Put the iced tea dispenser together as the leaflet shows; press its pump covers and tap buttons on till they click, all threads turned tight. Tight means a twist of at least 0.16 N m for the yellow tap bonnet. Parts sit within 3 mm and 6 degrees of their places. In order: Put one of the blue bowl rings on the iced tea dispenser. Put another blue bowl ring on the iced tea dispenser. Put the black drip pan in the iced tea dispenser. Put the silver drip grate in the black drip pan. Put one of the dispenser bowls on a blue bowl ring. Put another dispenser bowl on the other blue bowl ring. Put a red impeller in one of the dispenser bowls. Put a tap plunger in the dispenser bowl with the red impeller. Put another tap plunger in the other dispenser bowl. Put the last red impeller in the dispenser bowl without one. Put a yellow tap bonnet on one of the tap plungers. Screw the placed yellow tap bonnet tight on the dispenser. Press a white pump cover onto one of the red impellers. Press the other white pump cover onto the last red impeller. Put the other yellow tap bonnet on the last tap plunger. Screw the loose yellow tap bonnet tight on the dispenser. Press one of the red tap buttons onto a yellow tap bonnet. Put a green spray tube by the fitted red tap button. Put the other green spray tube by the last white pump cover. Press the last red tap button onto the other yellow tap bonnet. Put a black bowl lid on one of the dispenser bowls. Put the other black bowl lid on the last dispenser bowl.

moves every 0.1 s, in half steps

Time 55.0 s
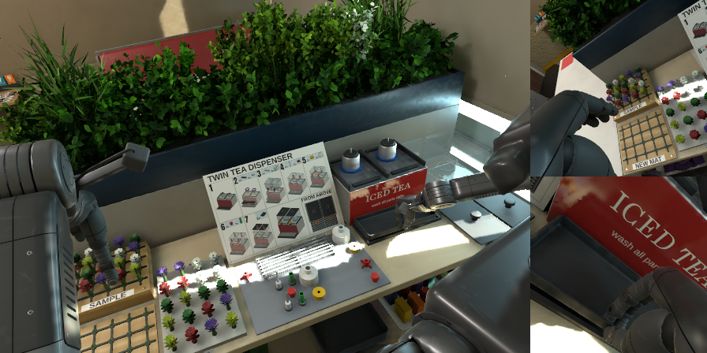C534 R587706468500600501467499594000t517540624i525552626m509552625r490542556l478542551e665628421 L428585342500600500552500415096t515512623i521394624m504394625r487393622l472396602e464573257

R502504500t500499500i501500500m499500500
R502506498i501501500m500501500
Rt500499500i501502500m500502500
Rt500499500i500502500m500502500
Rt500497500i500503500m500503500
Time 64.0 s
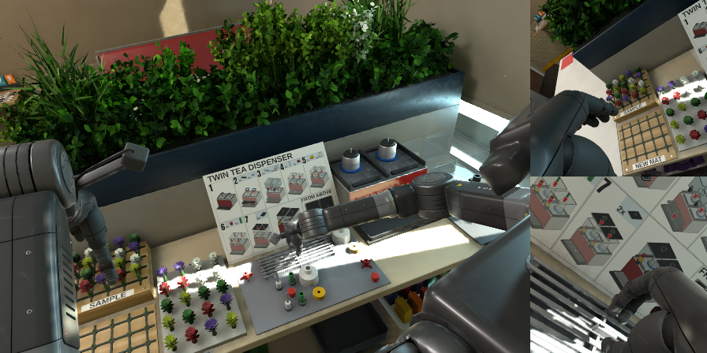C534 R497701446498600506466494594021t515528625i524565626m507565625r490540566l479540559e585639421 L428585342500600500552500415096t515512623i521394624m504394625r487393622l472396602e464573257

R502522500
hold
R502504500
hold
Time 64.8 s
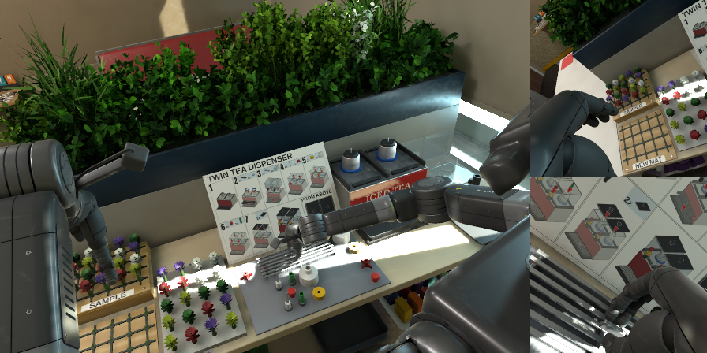C534 R497704446498600506466494594012t515533625i524560626m507561625r490540566l479540559e585641420 L428585342500600500552500415096t515512623i521394624m504394625r487393622l472396602e464573257

Rt500500499i500494500m500495500
Ri500493499m500495500
Ri500498499m500495500
Rt500499500m500495500
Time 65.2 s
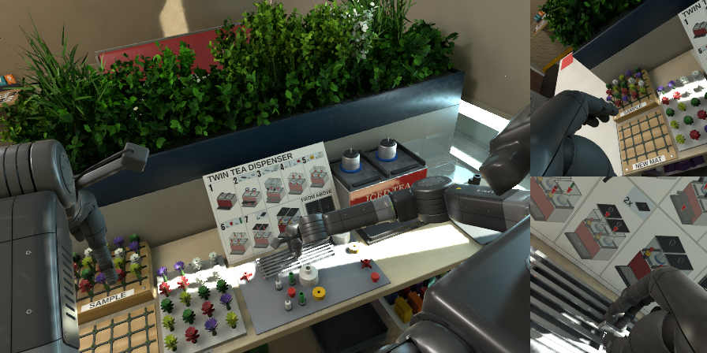C534 R497704446498600506466494594006t515534624i524554626m507555625r490540566l479540559e585641420 L428585342500600500552500415096t515512623i521394624m504394625r487393622l472396602e464573257

Rt501503500i499497499m499499499
Rt501509498i498494499m499497498r500500498l500500499
Rt502515495i498492497m499495496r500500497l501500497
Ri498492497
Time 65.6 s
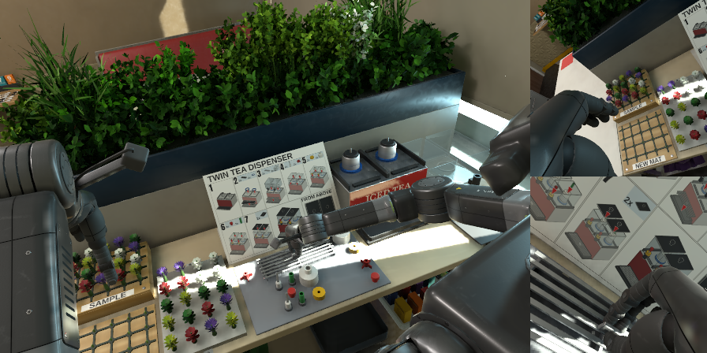C534 R497704446498600506466494594002t515535624i523553626m506553625r491540565l478540559e585641420 L428585342500600500552500415096t515512623i521394624m504394625r487393622l472396602e464573257

Rt501514496i498491497m500493497r500500497
Rr500500497l500500498
Rl500500498
Rt501514495m499494497r500500497l500500498
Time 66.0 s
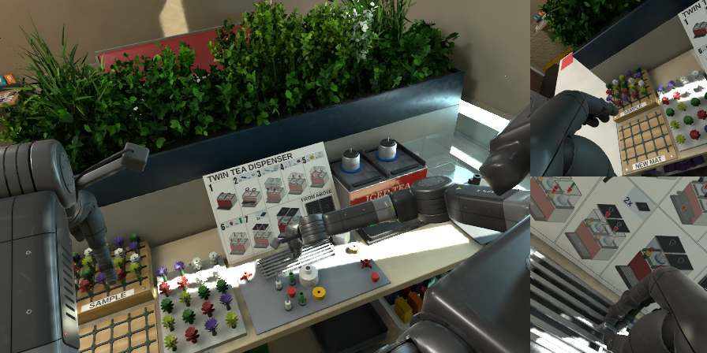C534 R497704446498600506466494594001t515536624i523552626m507552625r491540561l479540555e585641420 L428585342500600500552500415096t515512623i521394624m504394625r487393622l472396602e464573257

Rl500501498
Rr499500497l500501498
hold
Rm499495497r500501498l500501498
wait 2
R504498499r499501499
hold
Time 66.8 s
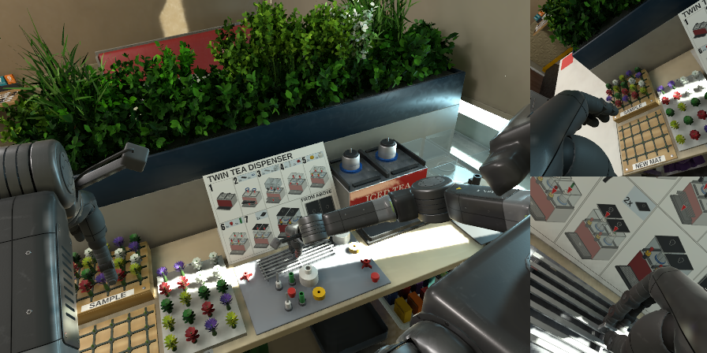C534 R497704446498600506466494594001t514536624i523552626m506553625r490541557l478541551e585641420 L428585342500600500552500415096t515512623i521394624m504394625r487393622l472396602e464573257

hold
Rr500502499
hold
R502494500
R502478502
R506458501
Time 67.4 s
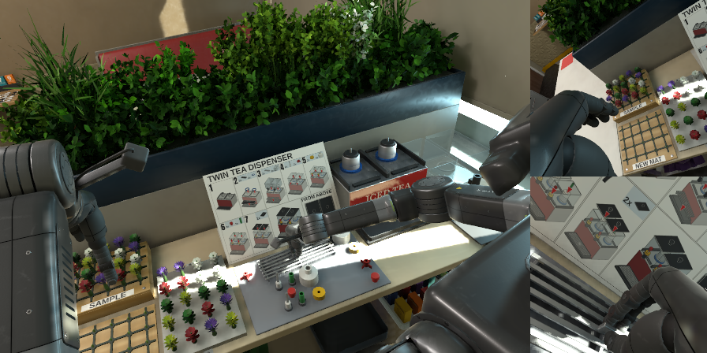C534 R497704446498600506466494594001t514536624i523552626m506553625r490543556l478542551e585641420 L428585342500600500552500415096t515512623i521394624m504394625r487393622l472396602e464573257

R515438503e517470521
R530426506e529462531
R554424514500502500500e550464537
R575432517e569470539
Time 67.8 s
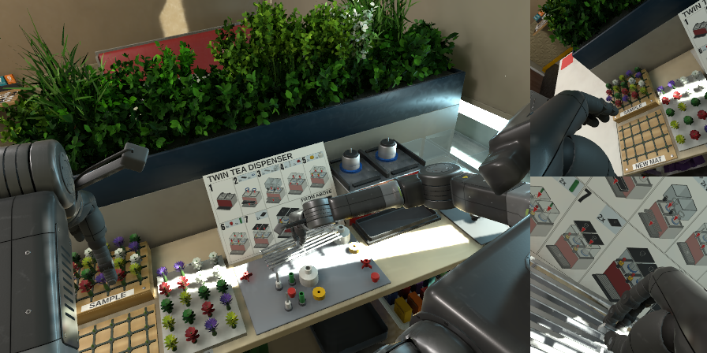C534 R502690447498600506466494594001t514536624i523551626m506553625r490543556l478541551e591634426 L428585342500600500552500415096t515512623i521394624m504394625r487393622l472396602e464573257

R592446522e587476537
R601458526e595480534
R608472529498502500500e601484526
R608478531t501514495i498491496m500495498e602486518
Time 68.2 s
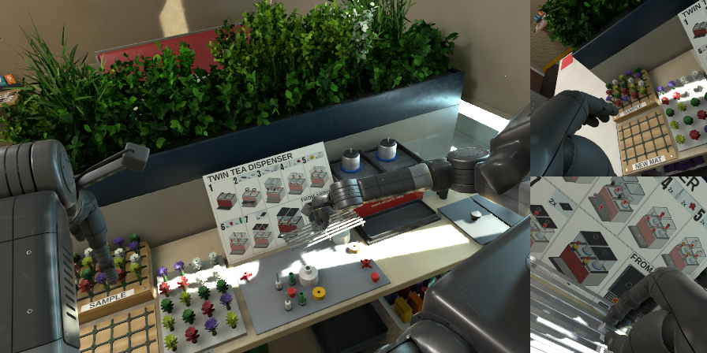C534 R522682452498600506467494594001t514536624i523551626m506553625r490543556l478542551e610630432 L428585342500600500552500415096t515512623i521394624m504394625r487393622l472396602e464573257

R609486533500502500500e606484511
R611494535e605486503
R609502535e603490495
R608506537500502500500e602488490
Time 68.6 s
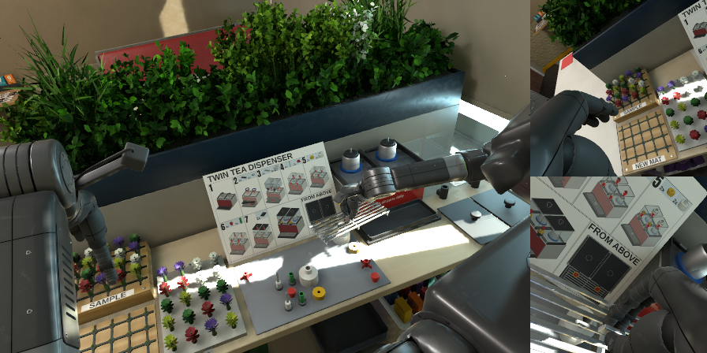C534 R540681458498600506468493594001t513536624i523550625m506554625r490543556l478542551e632628433 L428585342500600500552500415096t515512623i521394624m504394625r487393622l472396602e464573257

R608512539
R606514540
R604520542498502498500
R601528545
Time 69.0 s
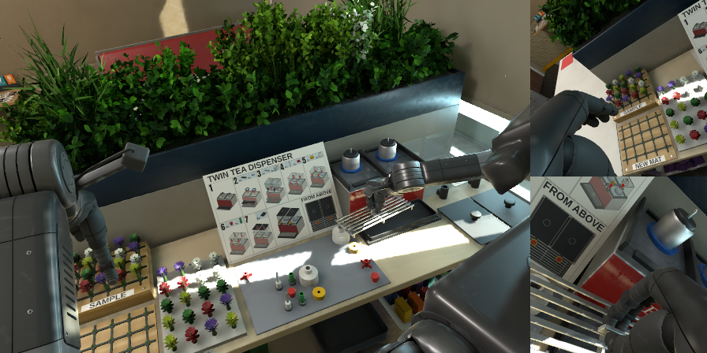C534 R561683465498600506468493595001t513536624i523550625m506554625r490543556l478541551e651626429 L428585342500600500552500415096t515512623i521394624m504394625r487393622l472396602e463573257

R595534548500502500500
R585538548e556492474
R566536542e535492483
R546532534
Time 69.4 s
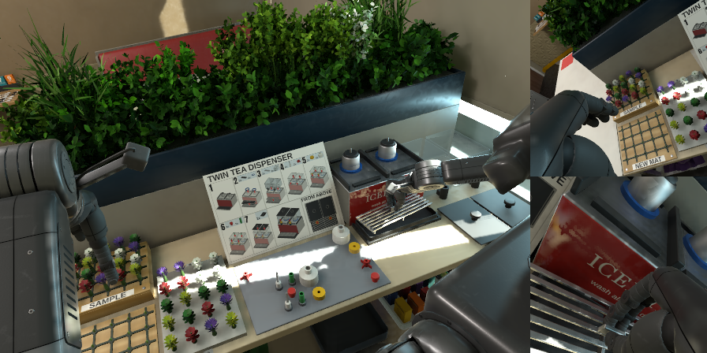C534 R581692475498600506470494595001t513536624i523550625m506554625r490543556l478542551e662625424 L428585342500600500552500415096t515512623i521394624m504394625r487393622l472396602e464573257

R523528524
R509524514
R501516506
hold
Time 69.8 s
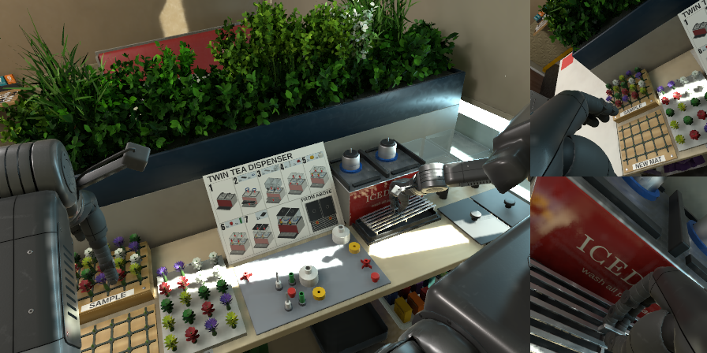C534 R584697479498600506470494595001t514536624i524551625m506553625r490543556l478542551e662626423 L428585342500600500552500415096t515512623i521394624m504394625r487393622l472396602e463573257

hold
hold
Rt503514495
hold
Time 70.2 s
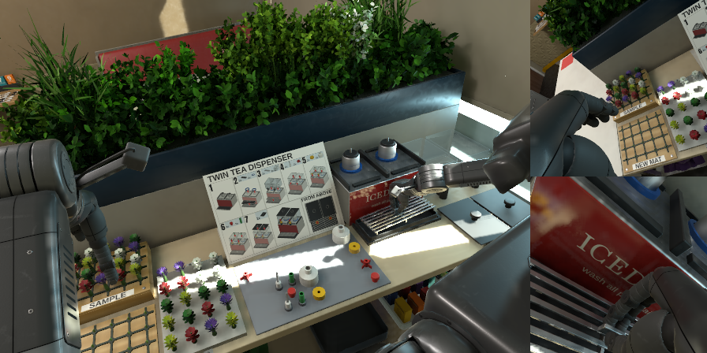C534 R584697479498600506470494595001t514536624i524551625m506553625r490543556l478542551e662626423 L428585342500600500552500415096t515512623i521394624m504394625r487393622l472396602e463573257

R496496501
hold
hold
hold
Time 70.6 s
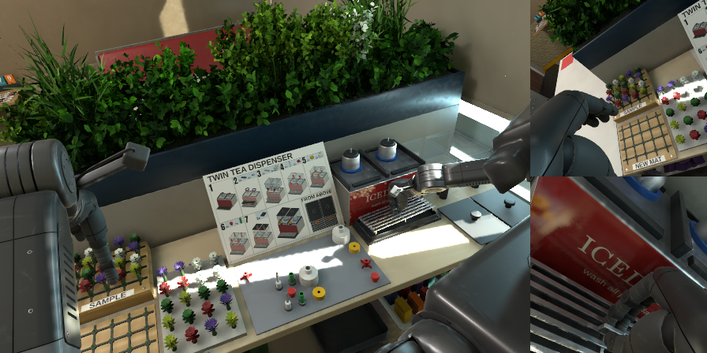C534 R583697479498600506470494595001t514536624i524551625m506553625r490543556l478541551e662626424 L428585342500600500552500415096t515512623i521394624m504394625r487393622l472396602e463573257

R502498500500502500500
R500498500500510500500
R498500502500516500500
R498502502500512500500
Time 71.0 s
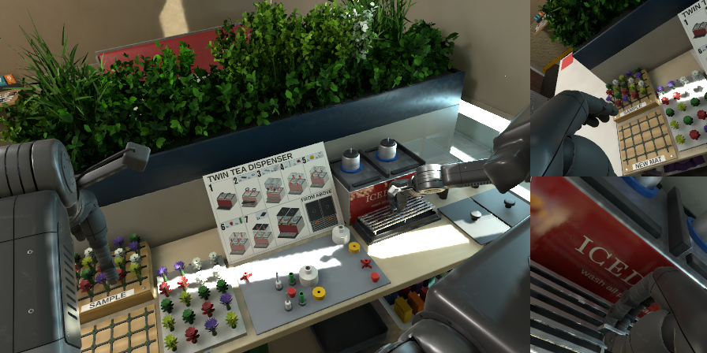C534 R583697479499600506475494597001t514536624i524551625m506553625r490543556l478542551e661627424 L428585342500600500552500415096t515512623i521394624m504394625r487393622l472396602e463573257

R500506502
R502508500
R502510500
R502510500
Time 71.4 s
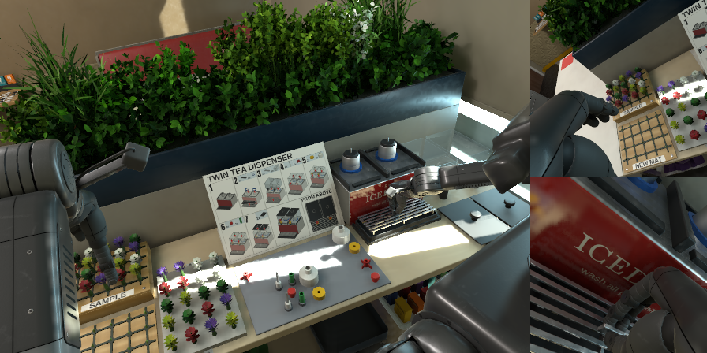C534 R583699479499600506477494597001t514536624i524551625m506553625r490543556l478542551e660628424 L428585342500600500552500415096t515512623i521394624m504394625r487393622l472396602e463573257

R500508500
R500508500
R500508500
R500508500
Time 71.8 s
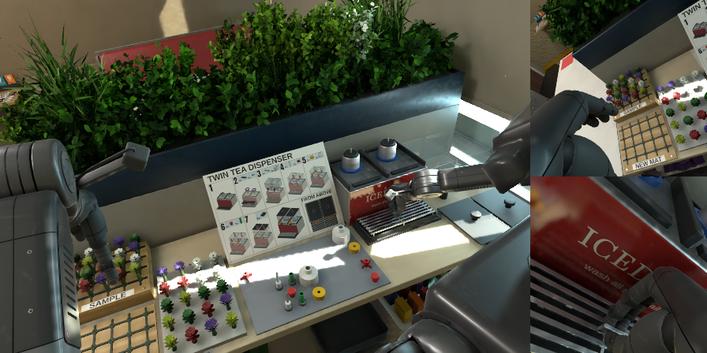C534 R583701479499600506477494597001t514536624i524551625m506553625r490543556l478542551e659629424 L428585342500600500552500415096t515512623i521394624m504394625r487393622l472396602e463573257

R500508500
R502508500
R502508500
hold
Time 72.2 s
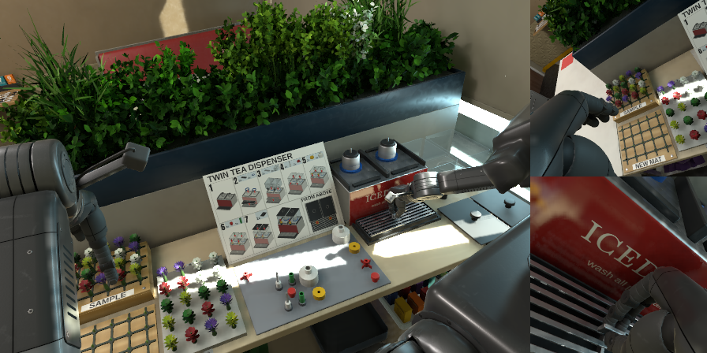C534 R583703479499600506477494597001t514536624i524551625m506553625r490543556l478542551e659630424 L428585342500600500552500415096t515512623i521394624m504394625r487393622l472396602e463573257

R500500500
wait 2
R500500500t501507498i499496498m500497499
Rt500501500i500499500m500499500
Rt500499500i500501500m500501500
R502498500t500499500i500502500m500502500
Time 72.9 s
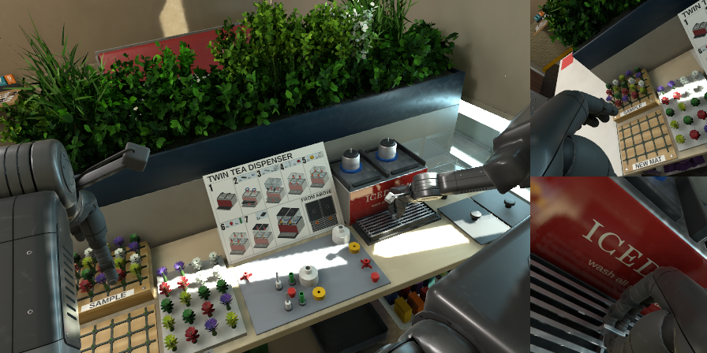C534 R583703479499600506477494597004t514534624i524552625m506554626r490543556l478542551e659630424 L428585342500600500552500415096t515512623i521394624m504394625r487393622l472396602e463573257

Rt500498500i500502500m500503500
Rt500498500i500503500m500503500
Rt500497500i500503500m500503500
Rt501499500i500506500m500504500r500499502l501498502
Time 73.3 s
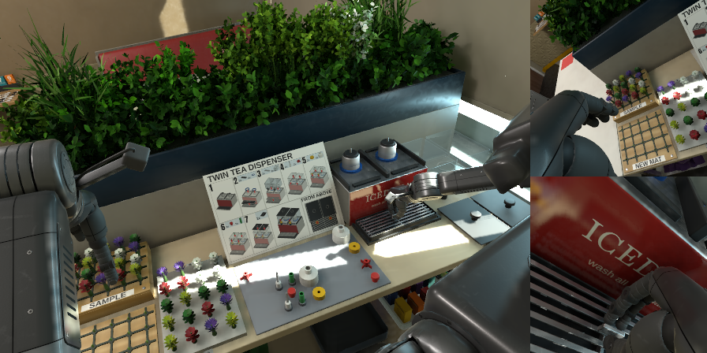C534 R583703479499600506477494597010t514531624i524555625m506558626r490543556l478541551e659630424 L428585342500600500552500415096t515512623i521394624m504394625r487393622l472396602e463573257

Rt501501500r500498506l500498505
R500500500t501502500i500504500r500499505l501498505
Rr500499503l500499503
R500498500r500500502l500500502
Rr500500502l500500502
Rr500500502
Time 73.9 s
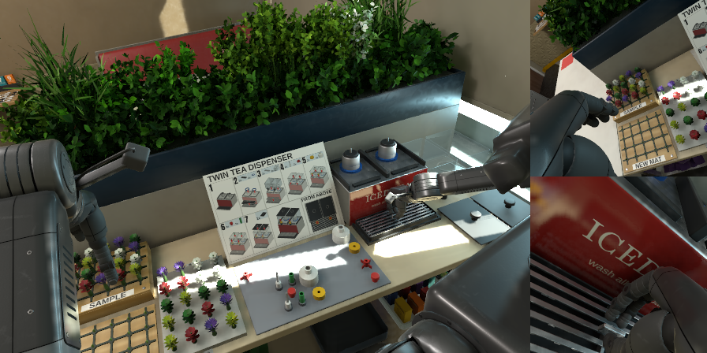C534 R583703479499600506477494597012t515533624i524560625m506560626r490541563l478539557e659630424 L428585342500600500552500415096t515512623i521394624m504394625r487393622l472396602e463573257

Rr500500502
hold
Rm500501499r500499501
R502496500
R509484494
R518468488
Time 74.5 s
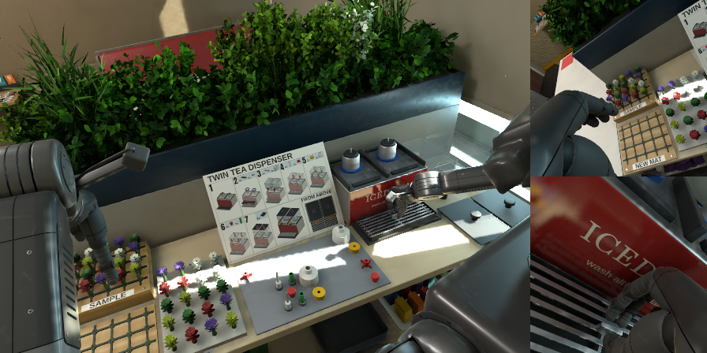C534 R584701478499600506477494597012t515533624i524560625m506561625r490540564l478539558e660629424 L428585342500600500552500415096t515512623i521394624m504394625r487393622l472396602e463573257

R538458474m500500501r500500501l500500501
R556454462
R567454456r500500501
R565456456r500500501l501500501
